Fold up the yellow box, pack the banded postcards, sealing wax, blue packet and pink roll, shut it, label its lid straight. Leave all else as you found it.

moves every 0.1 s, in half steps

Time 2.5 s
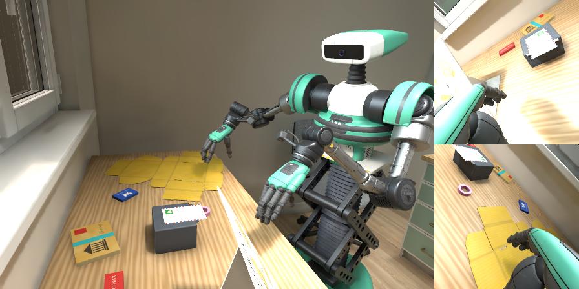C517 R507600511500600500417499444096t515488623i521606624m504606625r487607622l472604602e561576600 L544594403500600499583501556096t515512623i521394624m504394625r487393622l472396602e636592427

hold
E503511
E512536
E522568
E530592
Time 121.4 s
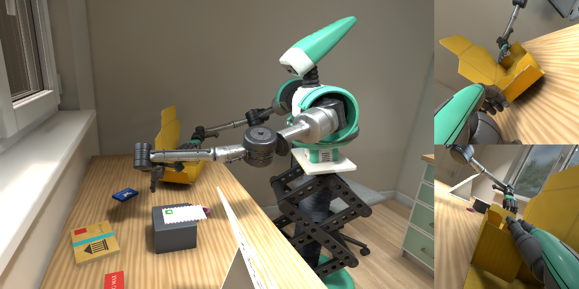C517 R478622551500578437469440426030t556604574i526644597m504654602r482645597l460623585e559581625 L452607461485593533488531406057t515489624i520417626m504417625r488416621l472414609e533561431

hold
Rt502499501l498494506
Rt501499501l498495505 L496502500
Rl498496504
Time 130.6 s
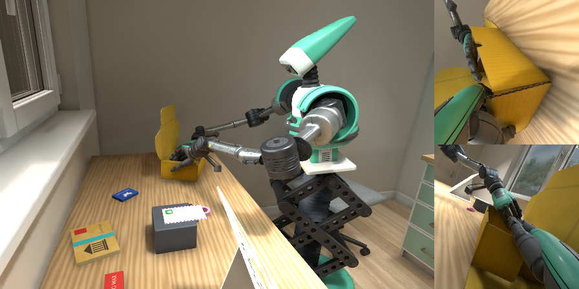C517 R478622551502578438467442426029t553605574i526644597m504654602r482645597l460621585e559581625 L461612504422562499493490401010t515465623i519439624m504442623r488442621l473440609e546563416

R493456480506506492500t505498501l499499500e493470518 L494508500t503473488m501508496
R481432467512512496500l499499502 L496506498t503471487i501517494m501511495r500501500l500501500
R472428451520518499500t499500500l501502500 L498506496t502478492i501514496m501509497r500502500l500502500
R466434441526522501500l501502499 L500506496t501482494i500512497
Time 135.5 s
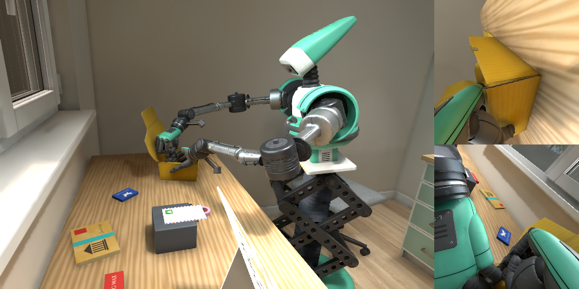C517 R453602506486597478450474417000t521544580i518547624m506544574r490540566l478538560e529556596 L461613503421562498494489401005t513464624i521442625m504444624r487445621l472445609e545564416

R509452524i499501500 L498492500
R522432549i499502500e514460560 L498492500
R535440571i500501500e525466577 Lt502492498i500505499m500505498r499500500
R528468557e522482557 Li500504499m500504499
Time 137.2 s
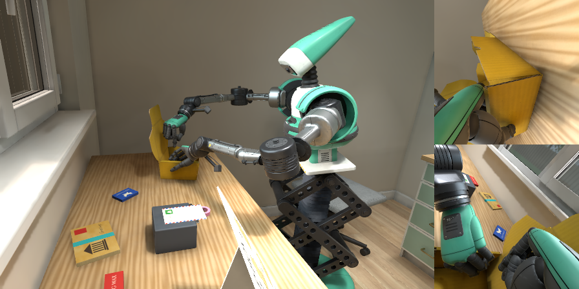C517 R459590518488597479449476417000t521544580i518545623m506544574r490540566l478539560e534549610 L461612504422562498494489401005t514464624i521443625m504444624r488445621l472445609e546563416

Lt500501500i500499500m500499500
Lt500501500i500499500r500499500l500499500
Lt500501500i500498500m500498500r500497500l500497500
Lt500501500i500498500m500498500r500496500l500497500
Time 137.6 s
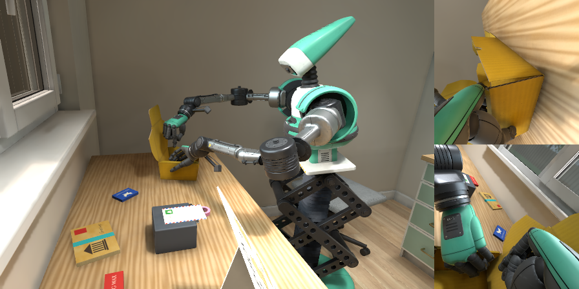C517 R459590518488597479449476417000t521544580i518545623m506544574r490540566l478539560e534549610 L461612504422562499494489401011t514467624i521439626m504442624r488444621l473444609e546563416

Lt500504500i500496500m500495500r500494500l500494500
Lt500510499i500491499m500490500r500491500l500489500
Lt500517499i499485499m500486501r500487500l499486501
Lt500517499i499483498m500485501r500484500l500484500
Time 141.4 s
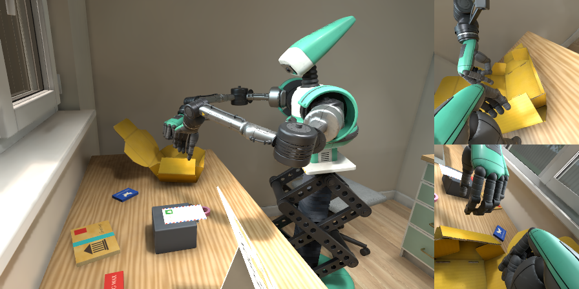C517 R459590518488597479449476417000t521544580i518545623m506544574r490540566l478539560e534549610 L477586483486599500526504404047t515485625i521423626m504422625r488422621l472420609e552551408

L500502498
Le500492498
hold
hold
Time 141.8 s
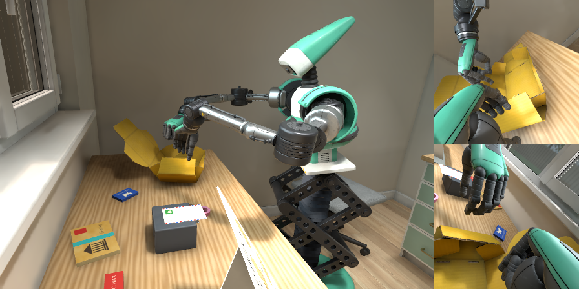C517 R459591518488597479449476417000t521544580i518545623m506544574r490540566l478539560e534549610 L477587483486599500526504404047t515485625i521423626m504422625r488422621l472420609e552550407

hold
B502499501
B508496505
B516492510
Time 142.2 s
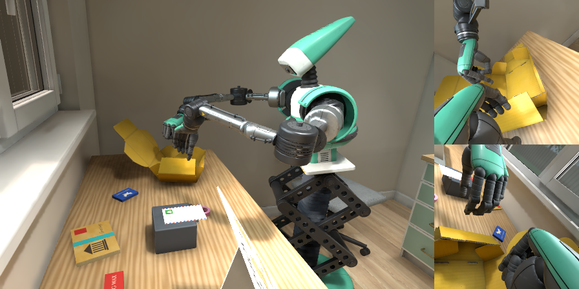C517 R458590517488597479450476417000t521544580i518545623m506544574r490540566l478539560e532549610 L476586483486599500527504404047t515485625i521423626m504422625r488422621l472420609e551550408

R496504502 B521489513
B520490512
B513493507
hold
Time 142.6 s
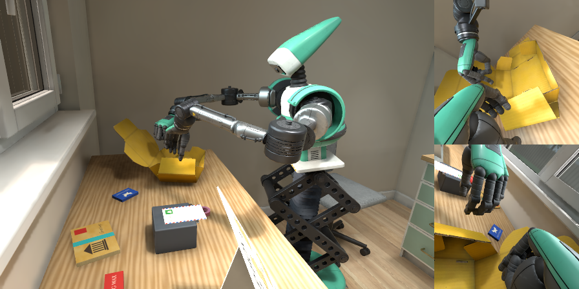C517 R450591517489597479452476416000t521544580i518545623m506544574r490540566l478539560e522549612 L469587483487599499530503405047t515485625i521423626m504422625r488422621l472420609e547550410

hold
hold
hold
hold
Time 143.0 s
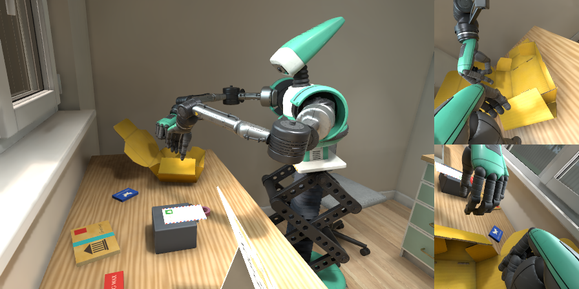C517 R451590517488597479452476415000t521544580i518545623m506544574r490540566l478539560e522549612 L471587483486599500530504405047t515485625i521423626m504422625r488422621l472420609e548549410

hold
hold
hold
hold
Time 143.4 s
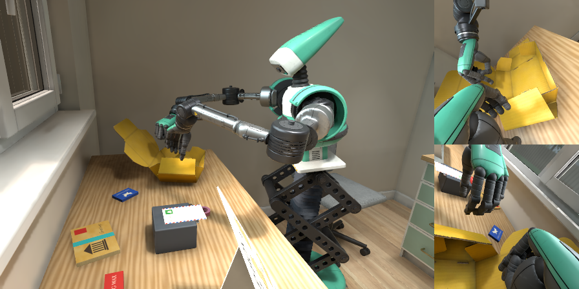C517 R451591517489597479452476415000t521544580i518545623m506544574r490540566l478539560e522549612 L470587483486599500530504405047t515485625i521423626m504422625r488422621l472420609e547550410

hold
Li500499500
Lt499503501i499495501m500506498r500501500
Lt500512501i498485501m501518487r500515494l501506500
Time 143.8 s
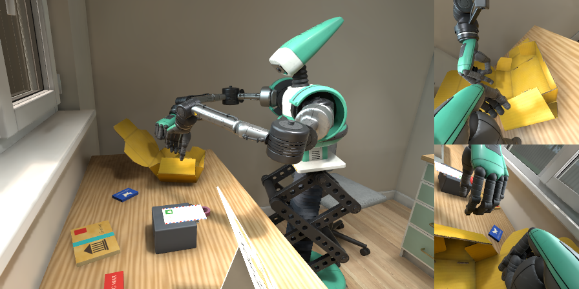C517 R451591517489597479452476415000t521544580i518545623m506544574r490540566l478539560e522549612 L470587483486599500530504405049t515487625i520419626m504426624r488423621l472420609e547550410

Lt500521500i496479500m502530469r501530477l505530490
Lt500523498i495479497m502525460r502534454l507541468
Lm502513469r501519457l504530454
Lm501504484
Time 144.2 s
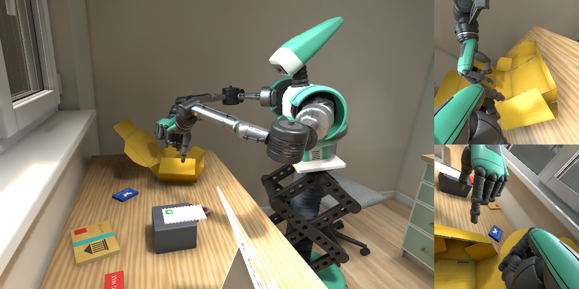C517 R451591517489597479452476415000t521544580i518545623m506544574r490540566l478539560e522549612 L470587483486599500530504405069t515510624i515396624m506456581r489459573l479462570e547550410

Lt500503499m500502493r501500490l500500485
Lm500501495r501501496
Lm500500496r500500498l501500498
Lr500500498
hold
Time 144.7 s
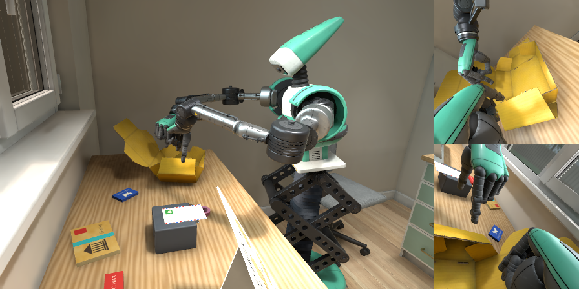C517 R451591517489597479452476415000t521544580i518545623m506544574r490540566l478539560e522549612 L470587483486599500530504405071t515512623i515396624m506457575r490460567l479462562e547550410

Ll500500499
R512494516500502500500 Lt500490501i500505501l500499499
R532484552500506500500 Lt500485501i500510501l500499499
R550476584500510500500 Lt500492501i500512501
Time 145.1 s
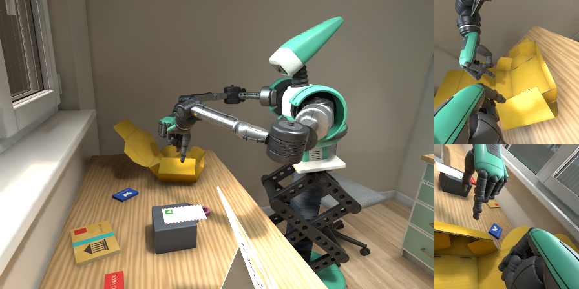C517 R455589523488597479450476417000t521544580i518545623m506544574r490540566l478539560e525548616 L470587483486599500530504405055t515501624i515405626m506457574r490460566l479461560e547550410

R558474598498510498500 Lt500494500
R552484592494506494500e564494582 L502496508500494498500t500490501i500504501l500500499
R534504578484498484500e552512558 L500494518502478496500t500498500i500499499
R514520558476490478500 L498494526502466494500t500495500i500504500
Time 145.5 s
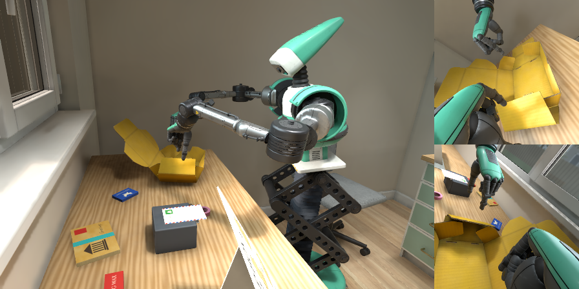C517 R464587540493596472447473420000t521544580i518545623m506544574r490540566l478539560e537548633 L470586485488599499539504408047t515495625i515410626m506457574r490460566l478461559e547549410

R500528542470486476500i500501500 L496492530502462492500t500489500i500512500m500500497r500500497l500500498
R492532532470484476500 L498490532502462492500t500501500i500500499m500500501r500501500l500500501
R490534526470484476500 L498490532504462494500t500506500i500495500m500500501r500500501
R490534522472484476500 L500492532504460494500
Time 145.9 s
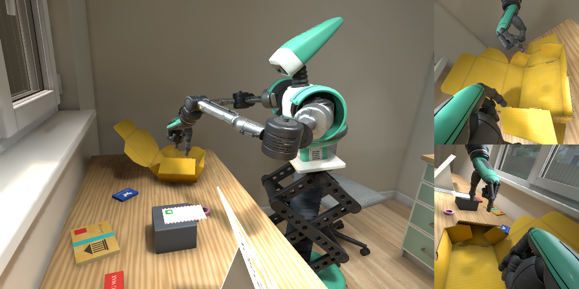C517 R464593545510589455450466420000t521544580i518545623m506544574r490540566l478539560e539558633 L470585491493600499559503419044t515493625i515412626m506457574r490460565l478461560e544548412

R490536522472484476500 L498494532502460492500i500497500
R488536522472484476500 L498494534502460494500
R488536522470484478500 L498496538502462494500
R492528516476486482500 L498502542502462496500e470490526
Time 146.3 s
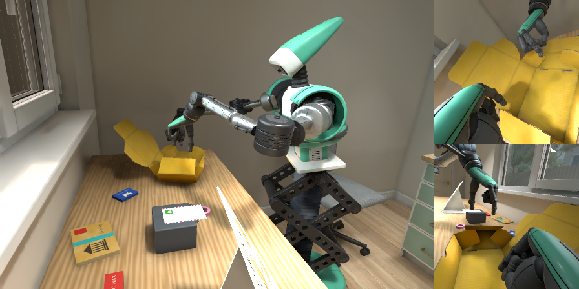C517 R462599549530575441453458423000t521544580i518545623m506544574r490540566l478539560e535567625 L470584498498600499579501439049t515497625i515409626m506457574r490460566l478461560e540547416

R498516508488492490500 L496508544502460496500
R500504502 L494512548500460498500
L494516554500460500500
R500500500 L494518556500460500500
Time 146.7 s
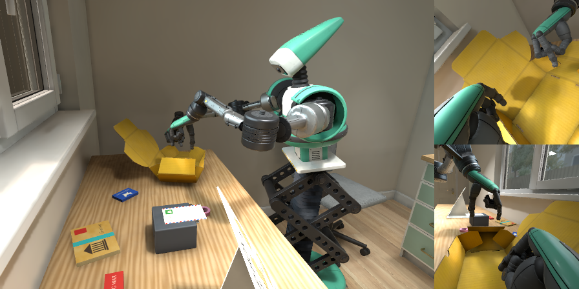C517 R462601550535570438454456423000t521544580i518545623m506544574r490540566l478539560e533569621 L469587509500600500594500466049t515497625i515409626m506457574r490460566l478461560e532547424

L494520556500460500500
L494532552500464502500
L494556546500468502500
L496582532500476500500e480528542
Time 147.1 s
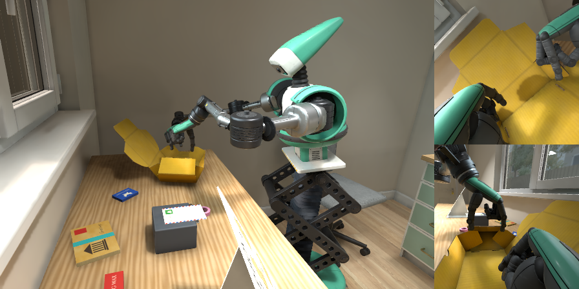C517 R462601550535570438453456423000t521544580i518545623m506544574r490540566l478539560e533569621 L467596519500600500599500490049t515497625i515409626m506457574r490460566l478461560e524550435

L500600516e492536524
L502606504e502542510
L502604498e506544506
L502588498
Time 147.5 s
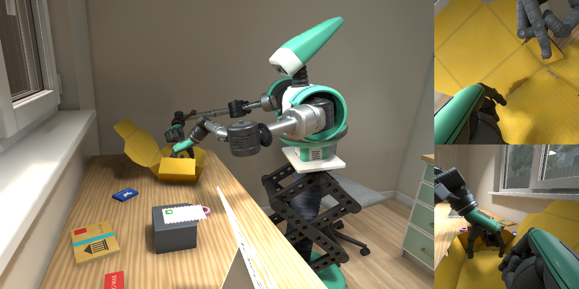C517 R462601550535570438453456423000t521544580i518545623m506544574r490540566l478539560e533569621 L467617520501600500600499493049t515497625i515409626m506457574r490460566l478461560e523557439

L502564500
L502538502
L502524500
L502524498
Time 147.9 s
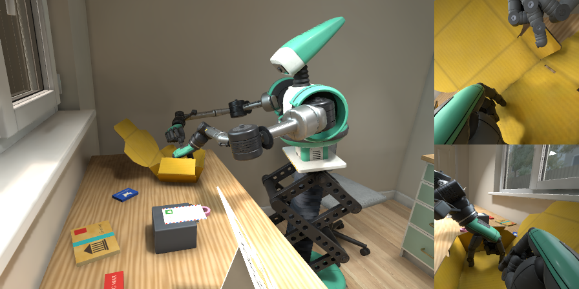C517 R462601550535570438454456423000t521544580i518545623m506544574r490540566l478539560e533569621 L467621520499600501600501493049t514498624i514410625m506457574r490460566l478461560e524561440

hold
L502524498498500498500t501499500i502499500
Li502498500
hold
R492502500 Lt501498500
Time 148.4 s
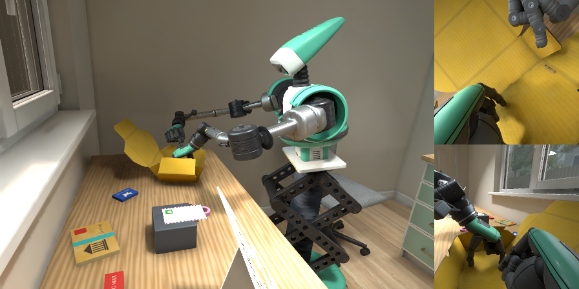C517 R462601550535570438454456423000t521544580i518545623m506544574r490540566l478539560e533569621 L467621520499600501600501493050t515498624i514410625m506457574r490460566l478461560e524561440

R490502500
Li502498500
hold
Li503497501
Lt502497501
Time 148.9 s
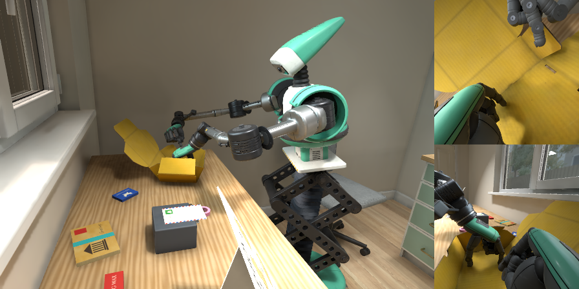C517 R461601550535571438454456423000t521544580i518545623m506544574r490540566l478539560e532569620 L467621520499600501600501493050t515498624i514410625m506457574r490460566l478461560e524561440

Rt502502501i499504501m500500501
Rt513513507i497530506m500499515r500499506l500500501
Rt526528508i499564499m498529545r499508533l500499513
Rt531540502i503583479m497582543r495550553l492521540
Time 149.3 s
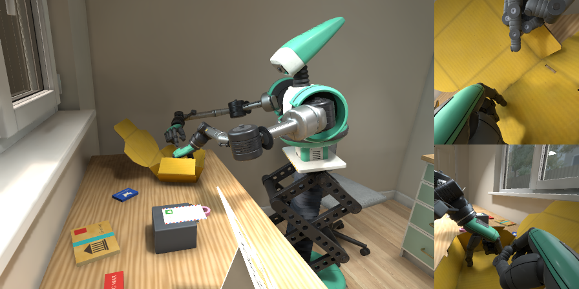C517 R461601550535571438454456423000t540563590i516592627m504556610r489542590l478537569e532569620 L467621520499600501600501493049t515498624i515410626m506457574r490460566l478461560e524561440

Rt523542490i508564471m499601512r493594530l484565536 Li502496499
Rt509534484i509533477m501574485r494593495l480579510
Rt499521485i507510491l487556488 Li502496499
Rt496509493i504506494m500510491l499521487 Lt501497501
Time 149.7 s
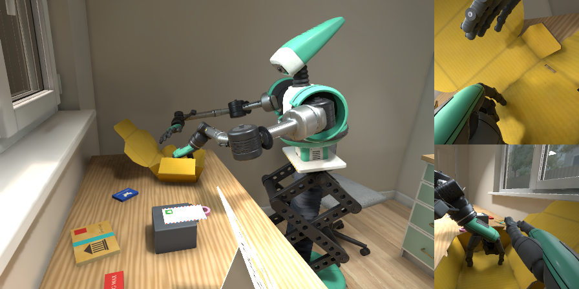C517 R461601550535570438454456423026t557603574i526640601m504648608r483642601l458616591e532569620 L467621520500600501600501493050t515498624i515409625m506457574r490460566l478461560e524561440

Rm500506493r500505495l502508493
Rl502505495
Rt500500501i500502497l500504496e496486504 Lt502496500
Re494474508 Li501498500
